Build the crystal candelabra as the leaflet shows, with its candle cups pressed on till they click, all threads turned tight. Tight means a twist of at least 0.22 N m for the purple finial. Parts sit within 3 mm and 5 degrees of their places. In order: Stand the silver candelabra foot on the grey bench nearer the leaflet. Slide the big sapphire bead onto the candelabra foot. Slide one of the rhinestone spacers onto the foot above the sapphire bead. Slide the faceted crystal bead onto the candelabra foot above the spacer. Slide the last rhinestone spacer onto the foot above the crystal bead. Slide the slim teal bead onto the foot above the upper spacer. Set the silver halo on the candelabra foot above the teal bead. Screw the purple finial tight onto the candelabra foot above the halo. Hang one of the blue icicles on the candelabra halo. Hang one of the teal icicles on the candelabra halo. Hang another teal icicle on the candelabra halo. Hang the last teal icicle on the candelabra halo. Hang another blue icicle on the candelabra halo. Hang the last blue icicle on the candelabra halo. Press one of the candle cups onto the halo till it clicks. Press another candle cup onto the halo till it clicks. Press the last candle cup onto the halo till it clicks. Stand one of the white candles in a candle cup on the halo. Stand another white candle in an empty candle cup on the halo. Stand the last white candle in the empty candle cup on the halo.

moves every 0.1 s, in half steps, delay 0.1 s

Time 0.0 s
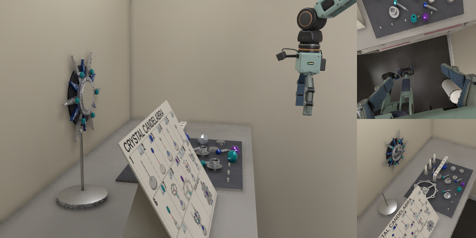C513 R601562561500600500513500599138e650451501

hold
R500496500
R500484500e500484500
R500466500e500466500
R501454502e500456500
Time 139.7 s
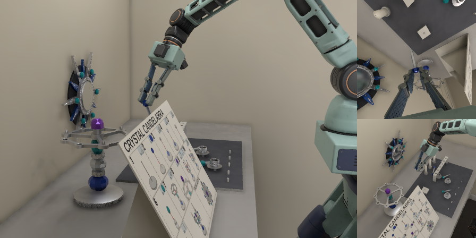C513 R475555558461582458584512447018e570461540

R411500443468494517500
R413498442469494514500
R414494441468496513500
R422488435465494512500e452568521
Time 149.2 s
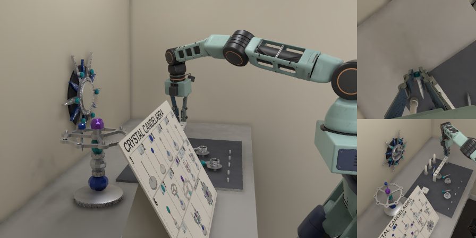C513 R505597661508598516588500453018e551516581

R496486505503498501500
R492470511505498502500
R492450518509498504500
R497438520509498504500
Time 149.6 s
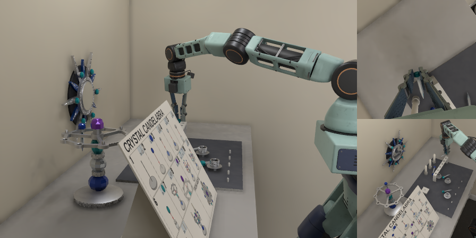C513 R503593663507598519589502454018e551514580

R516446505506498499500
R541464487503500494500
R563480469502502492500
R579494458502504492500e489434424
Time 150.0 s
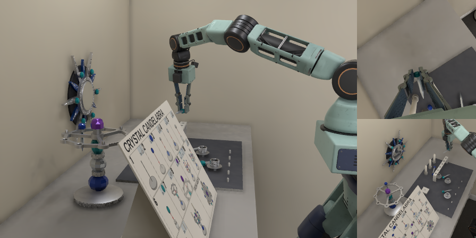C513 R509582663508597523589504455018e551504575

R588500453504504491500
R591502449505502493500
R586506449506502494500
R580514450504504495500
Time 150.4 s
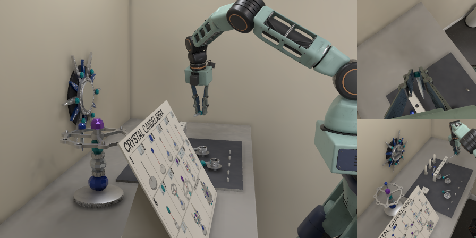C513 R528582652512596527588502453018e551488558

R573530450503502494500
R566546449505500493500
R556556452506500494500
R549562456504500495500
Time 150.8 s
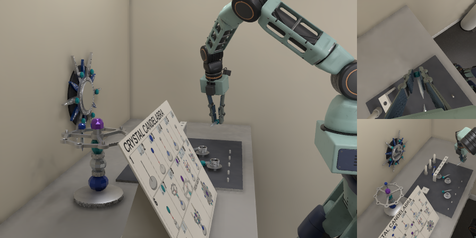C513 R543590641515594531588501453018e552481547

R537560467503500496500
R521554480
R509544491
R502534499500500500500
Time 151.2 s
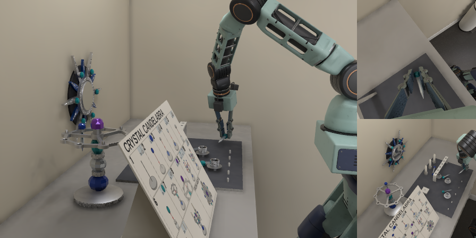C513 R550602635517593533588500453018e551482544

R500518500
R499508498
R500502500
hold
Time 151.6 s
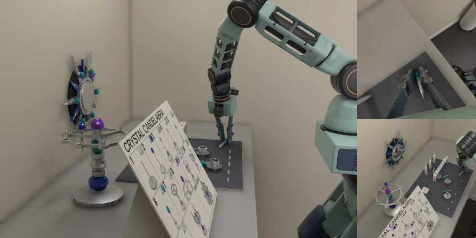C513 R550606635517593533588500453018e549485545

hold
R500500500500500500517
R500498500
R499490498
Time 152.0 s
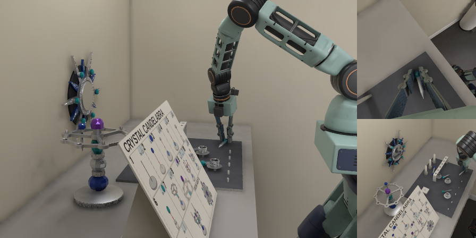C513 R550606635517593532588500453022e550484545

R497480495
R494468489498500496500
R490460490496504493500
R490468498492508486500
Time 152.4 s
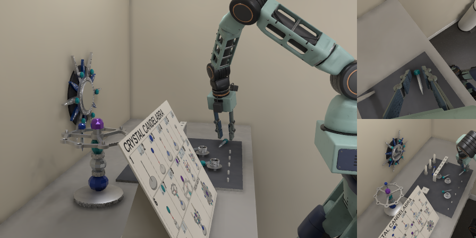C513 R549601633519593531588498452035e550483543

R493482508489510479500
R493494517484514474500
R495500521480516475500
R495504521478518480500
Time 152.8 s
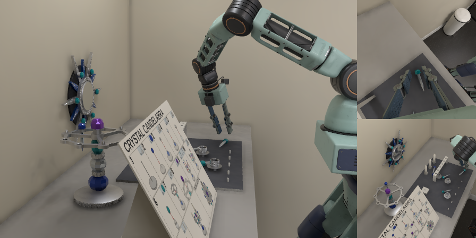C513 R547597635536591520582480446035e546491545

R495504521474518485500
R494502519470518491500
R492502520470516498500
R492502523470514503500
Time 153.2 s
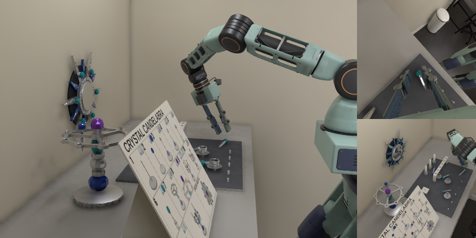C513 R546597640546588496571460442035e545504564

R492504523468512508500
R493504522469510514500
R497504520470508520500
R501504520474506528500
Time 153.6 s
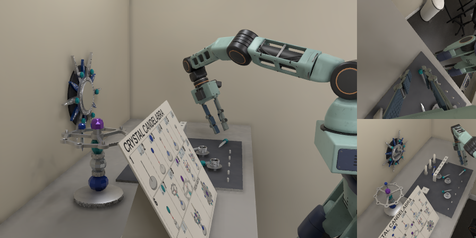C513 R545598644539587471569451446035e555515586

R507504521479504532500
R507502521483502532500
R507504521486500533500
R509506518487500534500
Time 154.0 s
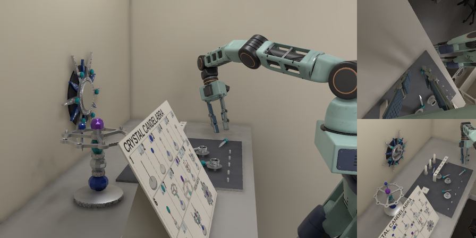C513 R546599649519588457578460452035e567519599

R511504512487500534500
R514502504483500532500
R516502496480498531500
R520504491479500529500
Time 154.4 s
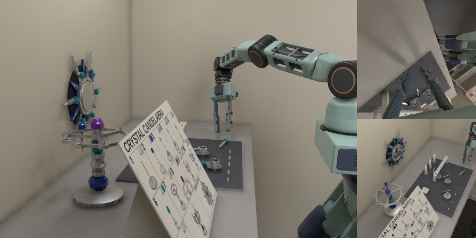C513 R549600651497584446586475456035e576519606

R518502488478502527500
R518500488478504527500
R518502488479506529500
R519502490479506529500
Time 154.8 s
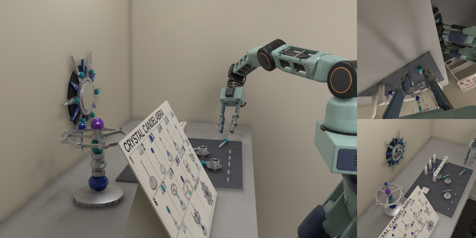C513 R553600648478572434590488458035e586523612

R516500492482508526500
R511500492485506519500
R508500494490504512500
R504500498497502506500
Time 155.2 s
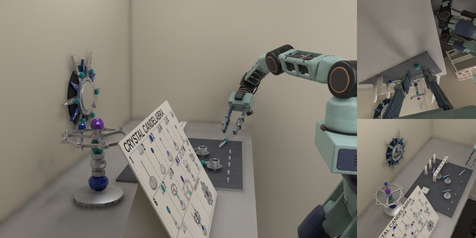C513 R556600646464558427589498454035e594527616

hold
R500500500
hold
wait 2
R494510489e486494494
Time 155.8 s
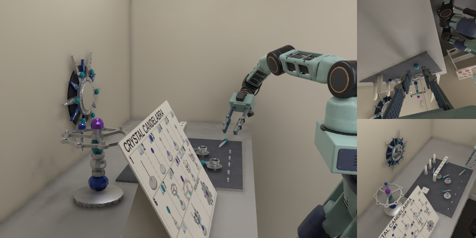C513 R556600646462557427589499454035e595527616

R488520477499500498500e473488487
R482526466
R483528464
R487522471
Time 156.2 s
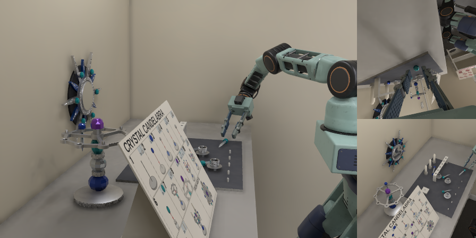C513 R554604642463557427589499453035e591525614

R491514482
hold
hold
R500500500500500500478
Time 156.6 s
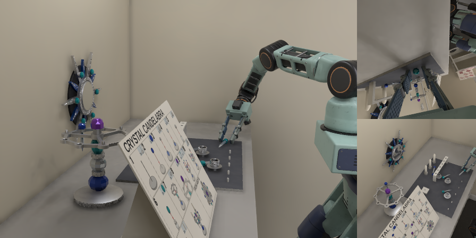C513 R552607637463557427589499454035e588523613

hold
hold
hold
hold
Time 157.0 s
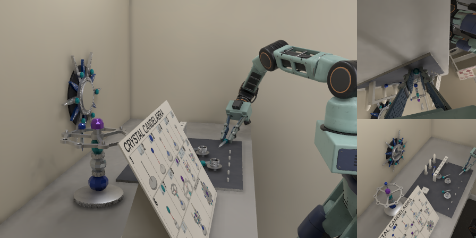C513 R552607637463557427589499454019e588523613

hold
R500498500500500500494
R500492500
R500480500
R500464500
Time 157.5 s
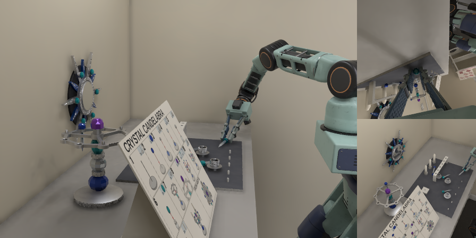C513 R552607637462557427589499453018e588523613

R500456500
R500460500
R499470498
R499484498
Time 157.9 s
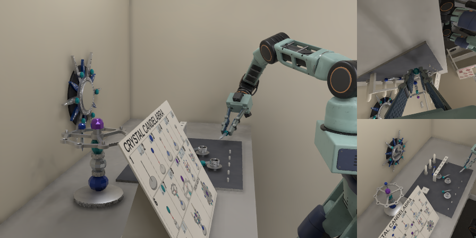C513 R552598637462557427588499453018e587516612

R500494500
hold
hold
R494488492503498501500
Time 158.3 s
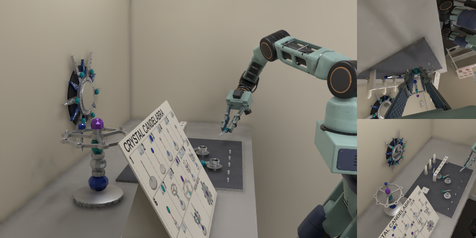C513 R552596637463557427589499454018e587514611

R487470484507494501500
R478446471514488501500
R469430460520484503500
R464418454522482502500
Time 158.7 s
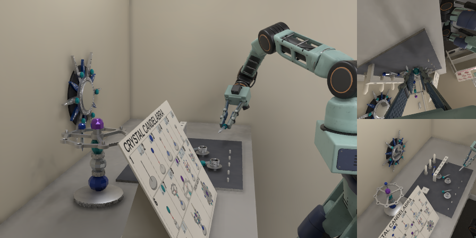C513 R549590634465561429590502458018e584505607

R461412453522482502500e468406424
R460410451521480505500
R460410451521480505500
R461410453521480505500
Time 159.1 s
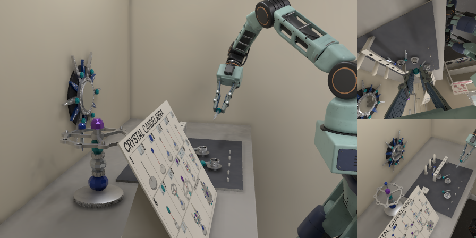C513 R541571623472572436595511471018e578483590

R460410451521480505500
R460412451521480505500
R461412453520478508500
R460412451520478508500
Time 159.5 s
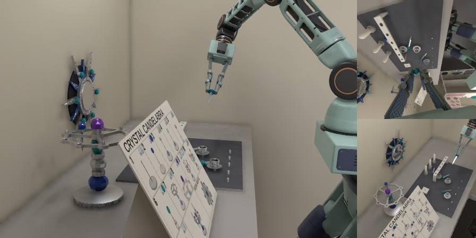C513 R532551613478581445598518488018e579467573

R458416447520478508500
R453434441520476508500
R445456436520474508500
R439478428520472508500
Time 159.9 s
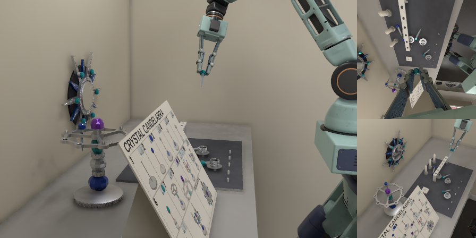C513 R523533601482588456597524509018e583458560

R434492419520470508500
R431500414519470510500
R432500416519472510500
R432500416519472510500
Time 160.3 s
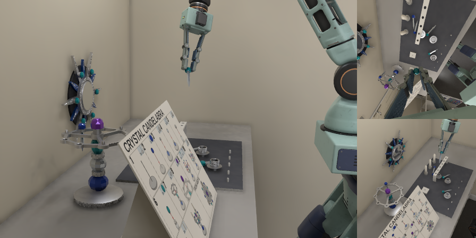C513 R508531584486593466590526534018e583455549

R431500414519472510500
R431500414518470513500
R431500414518472513500
R430500415518472513500
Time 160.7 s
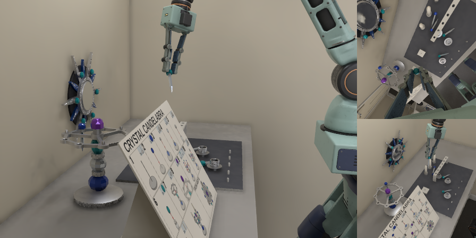C513 R493531565485596477578526557018e581454541

R429500413518472513500e477510458
R430500415518474513500
R431500414518476513500
R432500416516476514500
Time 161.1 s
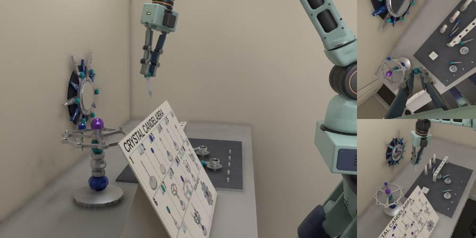C513 R478531546481597487562522575018e576456532

R430500415517476516500
R430500415517476516500
R431500414516478514500
R432500416515480515500
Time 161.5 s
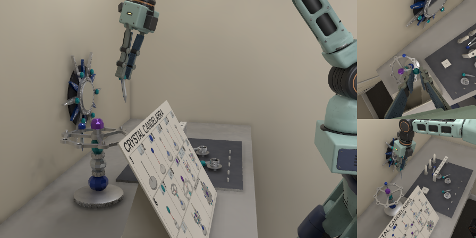C513 R462531527472596496544516588018e569462523

R431498417516478517500
R430498415516478517500
R431502417516480517500
R435510421515482515500
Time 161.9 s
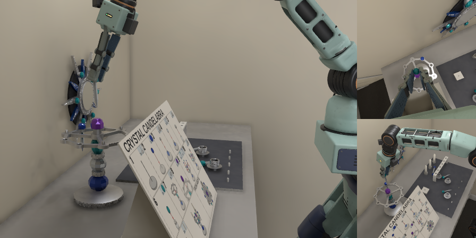C513 R447530509462593503528509596018e561471514

R444520433515484515500
R462544455511490512500
R479562473506494508500
R491558491
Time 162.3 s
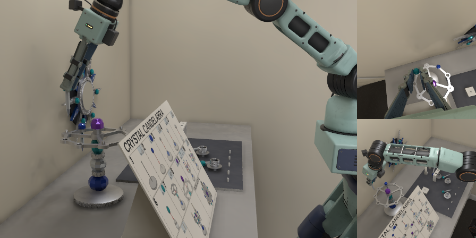C513 R435536494453588508517500599018e554483506

R497542499
R501520502500500500500
hold
hold
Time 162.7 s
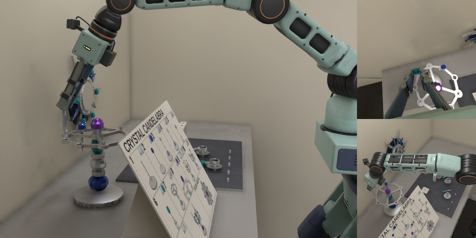C513 R434546493452587508515499599018e554483504

R501500502
hold
R500502500
R500504500
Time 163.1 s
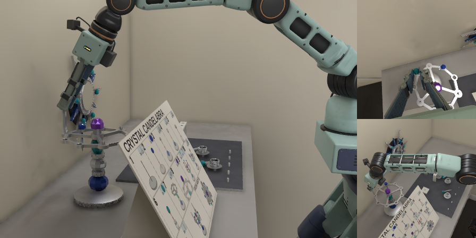C513 R434546493452587509515499599018e554483504

R500510500
R500514500
R500520500
R500526500
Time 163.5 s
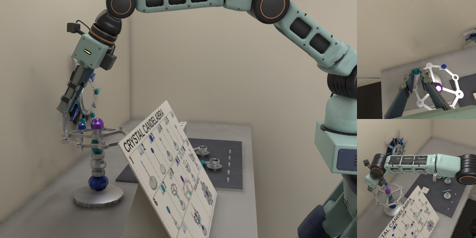C513 R434548493452587509515499599018e554483504

R500538500
R500550500
R500556500
R499550498
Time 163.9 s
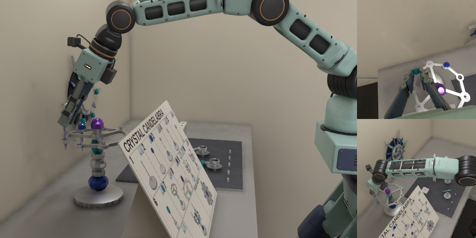C513 R434557493452587509515499599018e553484503

R499540498
R500524500
R500508500
hold
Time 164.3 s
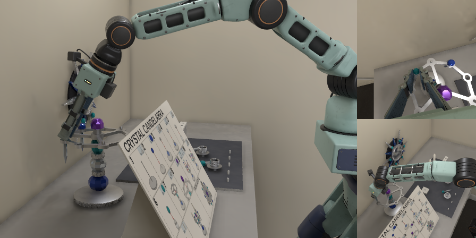C513 R434564493452587509515499599018e552486502

hold
R500500500500500500517
R501500502
R504494500
R510482497
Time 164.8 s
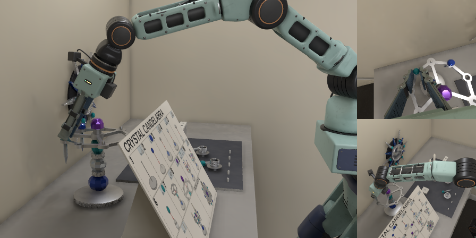C513 R434564493452587509515499599025e552486502

R514456497
R520436499
R521422505501496497500
R523422513504494495500
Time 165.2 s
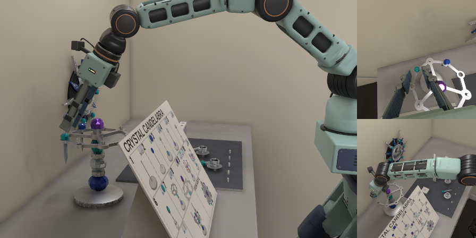C513 R437556493451587508515499599036e556481503

R538442532507490492497
R555466548508486489495
R569486561510486488500
R577496568510484488500
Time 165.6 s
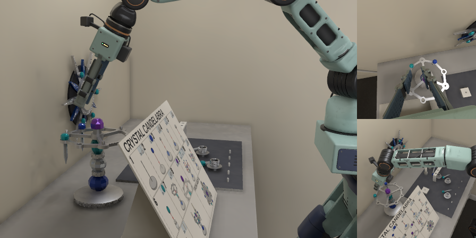C513 R445543499455589509507494600031e563471507

R581500570509484486500e554448528
R581500570509486486497e550456525
R579502567509486486500
R581502570509486486500
